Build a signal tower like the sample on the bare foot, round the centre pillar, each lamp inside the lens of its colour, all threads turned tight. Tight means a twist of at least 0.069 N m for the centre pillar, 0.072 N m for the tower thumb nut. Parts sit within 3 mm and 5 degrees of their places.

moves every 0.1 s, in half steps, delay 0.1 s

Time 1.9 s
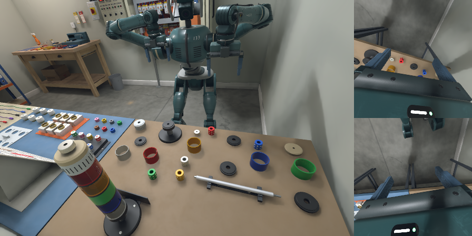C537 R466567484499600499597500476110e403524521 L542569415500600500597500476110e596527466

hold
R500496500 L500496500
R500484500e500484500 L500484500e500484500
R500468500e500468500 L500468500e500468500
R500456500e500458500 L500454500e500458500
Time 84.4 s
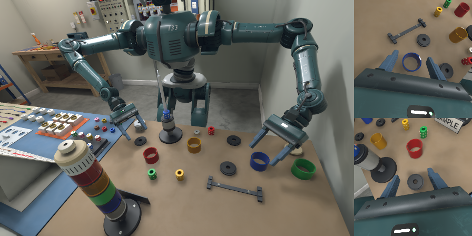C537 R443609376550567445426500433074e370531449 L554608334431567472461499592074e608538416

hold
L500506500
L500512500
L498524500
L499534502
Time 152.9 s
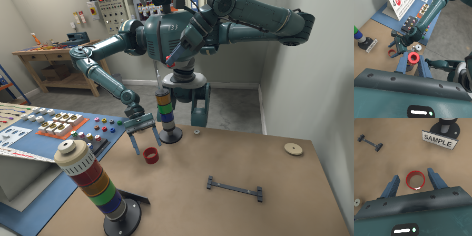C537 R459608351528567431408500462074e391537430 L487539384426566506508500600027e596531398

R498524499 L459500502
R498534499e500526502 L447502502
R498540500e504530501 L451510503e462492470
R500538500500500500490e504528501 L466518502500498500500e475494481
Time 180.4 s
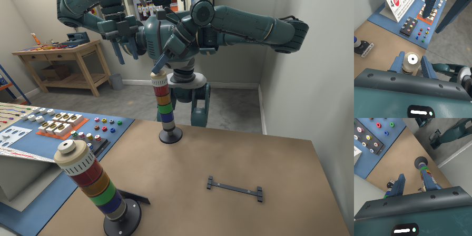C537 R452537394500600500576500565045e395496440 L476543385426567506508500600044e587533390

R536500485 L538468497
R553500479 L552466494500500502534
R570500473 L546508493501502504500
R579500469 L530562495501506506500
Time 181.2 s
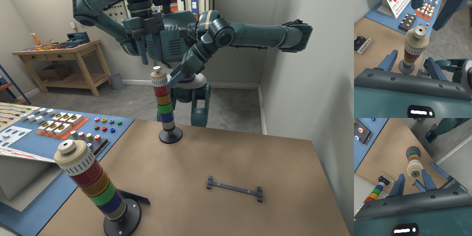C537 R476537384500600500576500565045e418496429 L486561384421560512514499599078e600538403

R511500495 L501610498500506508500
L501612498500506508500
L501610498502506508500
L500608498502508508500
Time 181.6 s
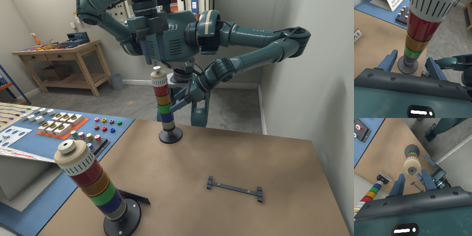C537 R477537383500600500576500565045e420495429 L486582383418556515518499598078e601542404

L502600500500508508500
L502584500499506506500
L501560498499502504500
L500536498500502502500
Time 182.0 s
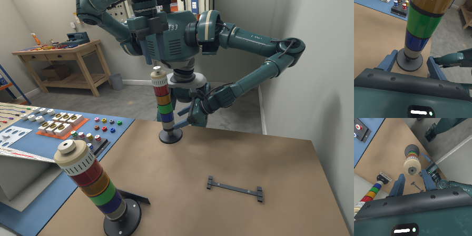C537 R477537383500600500576500565045e419495429 L486601383416551520523500597078e598550403

L500516500
hold
L500500500
hold
R500502500
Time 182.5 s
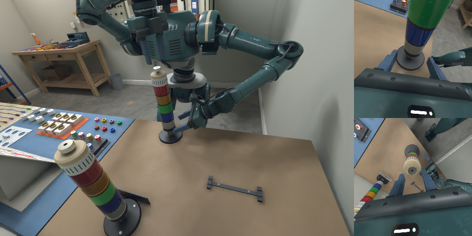C537 R477537383500600500576500565045e419495429 L486604383416550520523500597078e597553403

R498508500 L490504502
R498514499500500500493 L479510505e487508487
R498526499 L463518507e476516479
R498534499 L453524509e469522474
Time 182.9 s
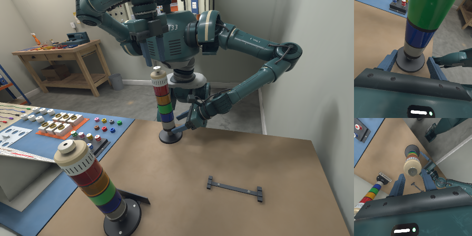C537 R477540383500600500576500565038e418497429 L482606384416550520523500597078e594555400

R498530500 L459520510e470520478
R500520500 L471514507498500500470e480512486
R500510500
L496502501
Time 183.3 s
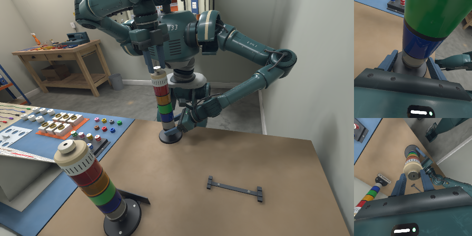C537 R477544383500600500576500565038e417498428 L475610385416550520524500597072e590558397

L500500500
hold
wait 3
R500500500500500500484 L500500500500500502490
hold
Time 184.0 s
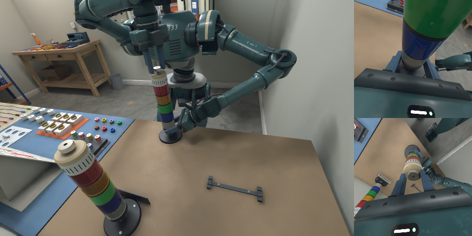C537 R476545383500600500576500565038e417499428 L475610385416550520523500597055e590558397

L500500500500500500500
hold
hold
hold
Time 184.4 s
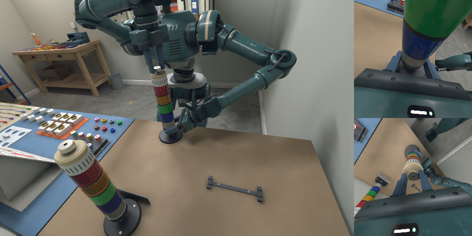C537 R477545383500600500576500565026e417499428 L475610385416550520524500597055e590558397

R500500500500508500500
R500500500500548500500
R500500500500590500495
R500500500502610500500e507476513
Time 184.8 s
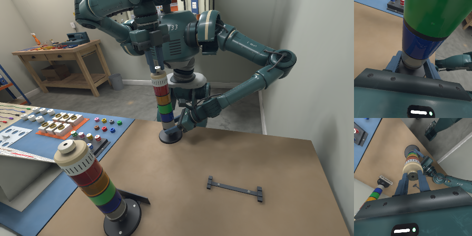C537 R477545383500600500589500546025e417497429 L475610385416550520524500597055e590558397

R500500500502614501500
R502502500502614501500
R500502500502616501500
R502502500500616500500e512472516
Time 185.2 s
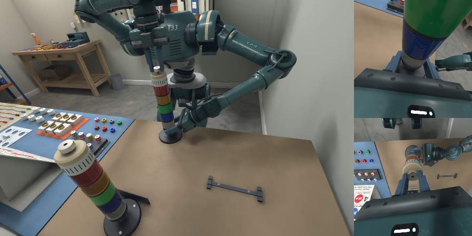C537 R476545383500600500597500475025e419493431 L475610385416550520524500597055e590558397

R502502500500616502500
R502502500500614502500
R502502500500614500500e519472518
R502502500502614500500
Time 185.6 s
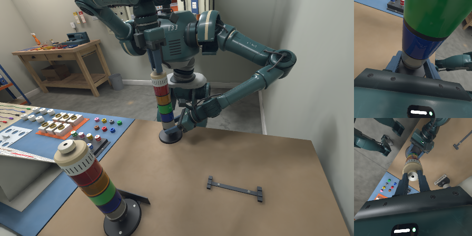C537 R476545383500600500535500406025e423486435 L475610385416550520524500597055e590558397

R504502499502614501500
R504502499502614501500e527476518
R502504500500614502500
R502504500500614502500
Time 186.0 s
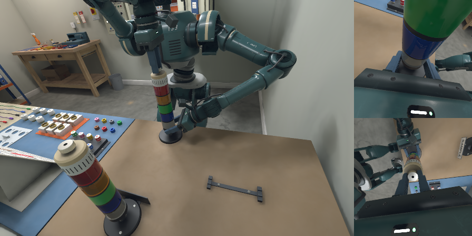C537 R476544383500600500463500407025e426482438 L475610385416550520523500597055e590558397

R501504498500616502500e531478519
R501504498502616501500e524484515
R501504498502614500500e509496504
R501504498500614502500e500502498
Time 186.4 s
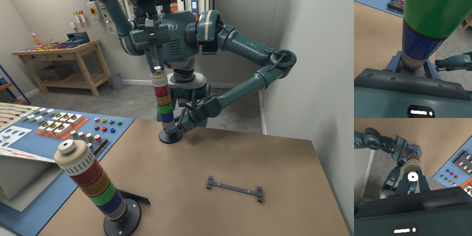C537 R476544383500600500403500477025e432478442 L475610385416550520523500597055e590558397

R502504500500614502500e502500500
R502504500500616502500e502500500
R500504498502614500500e498504499
R500504498502614500500e495504497
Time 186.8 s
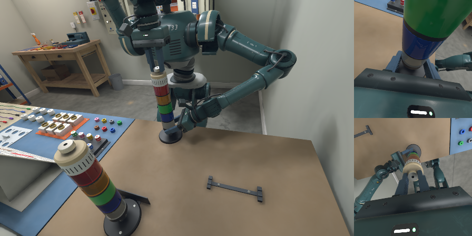C537 R476544384500600500418500557025e432478442 L475610385416550520523500597055e590558397

R500504498502616501500e501502498
R501504498500616502500e504500499
R501504498500608502500e500502498
R500504498500566502500
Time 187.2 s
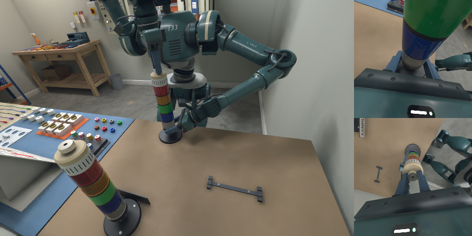C537 R477545383500600500488500599025e432478442 L475610385416550520523500597055e590558397

R500504498502524500500
hold
R500504500500500500500
hold
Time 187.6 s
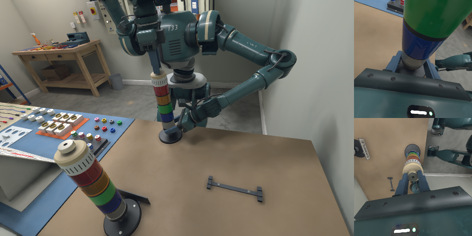C537 R476545383500600500509500600025e432477442 L475610385416550520523500597055e590558397

hold
R501504498500498500512
hold
hold
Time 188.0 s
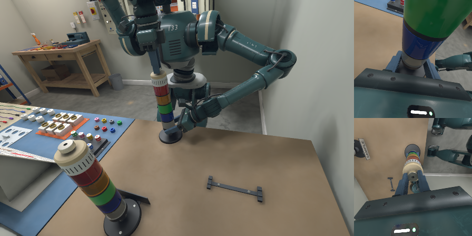C537 R476545383500600500509500600025e432477442 L475610385416550520523500597055e590558397

R500500500
R500498500500492500500
R500498500500452500500
R500500500500408500500
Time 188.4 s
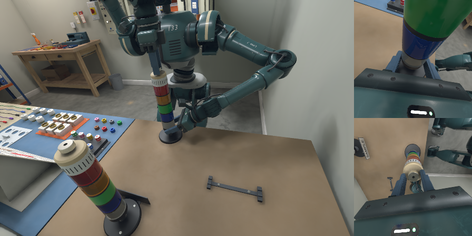C537 R477545383500600500502500600037e431478441 L475610385416550520523500597055e590558397

R498500500500388500500
R498500500498386499500
R500500500498384499500
R500500500500384498500
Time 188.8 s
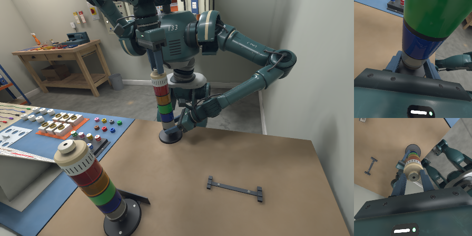C537 R476545383500600500429500571037e424484437 L475610385416550520523500597055e590558397

R502500500500384498500
R500500500498384499500e484522485
R498500500498384499500
R500500502498384499500
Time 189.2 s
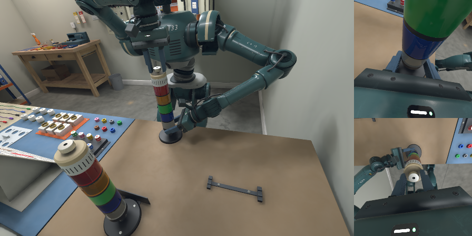C537 R476545383500600500400500493037e421489433 L475610385416550520523500597055e590558397

R500500500500384500500
R500500500498384500500
R500500500498386499500
R500500500500384498500e491520490
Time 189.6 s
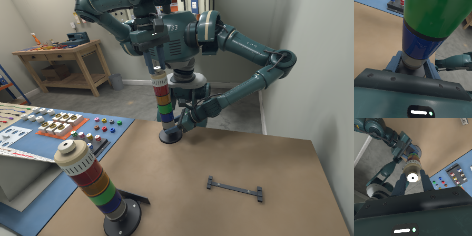C537 R477545383500600500440500420037e418495430 L475610385416550520523500597055e590558397

R500500500500384498500
R500500500498384499500
R500500500498384499500
R500500500498384500500
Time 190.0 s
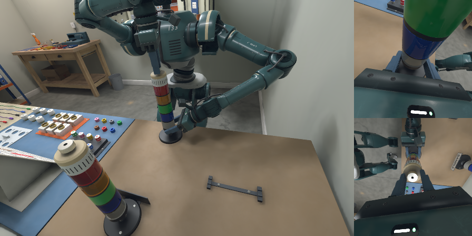C537 R476545383500600500510500401037e417499428 L475610385416550520523500597055e590558397

R500500500500384500500
R500500500500384498500e499516494
R500500500498384499500
R500500500498384499500
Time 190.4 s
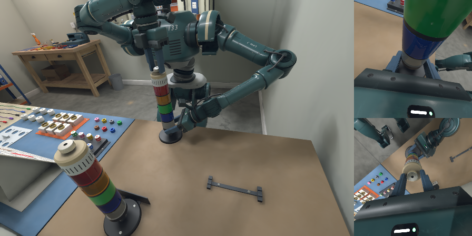C537 R476545383500600500587500451037e416504426 L475610385416550520523500597055e590558397

R500500500498384500500
R500500500498384500500
R500500500500384500500
R500500500500392498485
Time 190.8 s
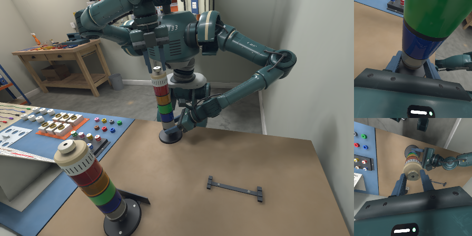C537 R476545383500600500594500534037e416508424 L475610385416550520523500597055e590558397

R500500500500432498500
hold
hold
R498500499500508502500
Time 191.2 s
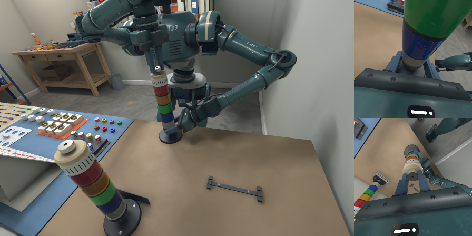C537 R477545383500600500573500569026e416510423 L475610385416550520523500597055e590558397

R498500499500548502495
R498500500500594502500e498480507
R498500500500616502500
R500500500502620501500
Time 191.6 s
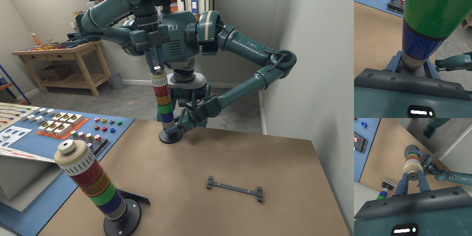C537 R477545383500600500595500530025e416507424 L475610385416550520523500597055e590558397

R500502500502620501500
R500502500502618501500
R500502500500618502500
R502502500500620502500e503476512
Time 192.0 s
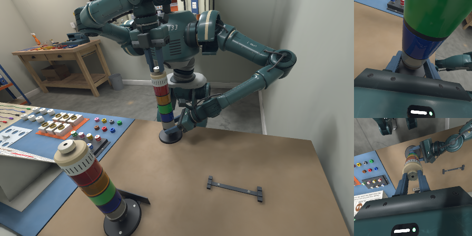C537 R476545383500600500584500446025e416503426 L475610385416550520523500597055e590558397

R502502500502620500500
R502502500502620500500
R502502500502620501500
R502502500500618502500
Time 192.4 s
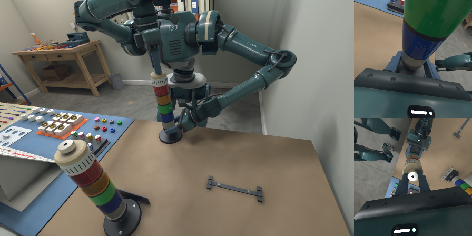C537 R476545383500600500512500401025e417499428 L475610385416550520523500597055e590558397

R504502499500620502500e510472514
R501502498500620500500
R503502497500618500500
R501502498502618500500
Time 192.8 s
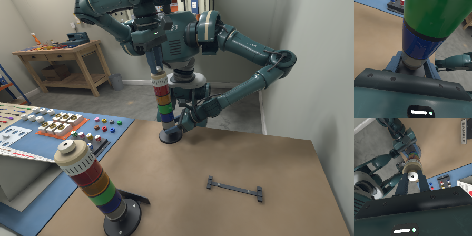C537 R476545384500600500431500428025e419493431 L475610385416550520523500597055e590558397

R501502498502620501500e516472517
R501502498502620501500
R501504498500620502500
R501504498500620502500
